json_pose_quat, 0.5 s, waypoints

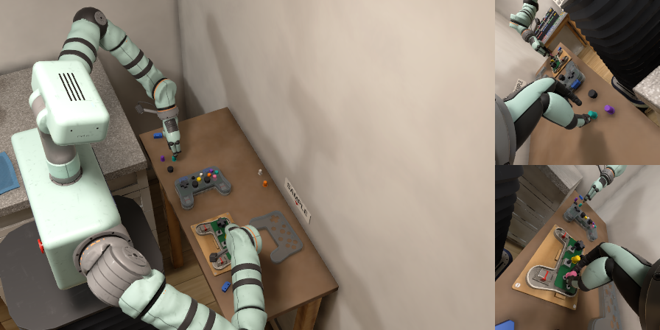R 362 -86 51, 0 0 -100, 26 96 0, 2, tips 13 28 104, 13 48 106, 6 37 54. L 341 310 47, -1 0 -100, 0 100 0, 12, tips 13 -22 105, 12 -56 105, 5 -37 62. Base. Camera 4 -836 1452, 29 55 -78, 90 -43 3
{"right": {"position": [0.362, -0.086, 0.051], "rotation": [0.001, -0.133, -0.991, 0.000], "gripper": 0.002, "thumb": [0.013, 0.028, 0.104], "index": [0.013, 0.048, 0.106], "middle": [0.006, 0.037, 0.054]}, "left": {"position": [0.341, 0.310, 0.047], "rotation": [0.004, -0.002, -1.000, -0.002], "gripper": 0.012, "thumb": [0.013, -0.022, 0.105], "index": [0.012, -0.056, 0.105], "middle": [0.005, -0.037, 0.062]}, "base": [0.000, 0.000, 0.000]}

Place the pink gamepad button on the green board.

{"right": {"position": [0.363, -0.085, 0.040], "rotation": [0.021, -0.133, -0.991, -0.002], "gripper": 0.000, "thumb": [0.014, 0.036, 0.102], "index": [0.014, 0.040, 0.103], "middle": [0.005, 0.037, 0.055]}, "left": {"position": [0.342, 0.311, 0.026], "rotation": [0.003, 0.000, -1.000, -0.001], "middle": [0.005, -0.036, 0.062]}, "base": [0.001, 0.000, 0.000]}
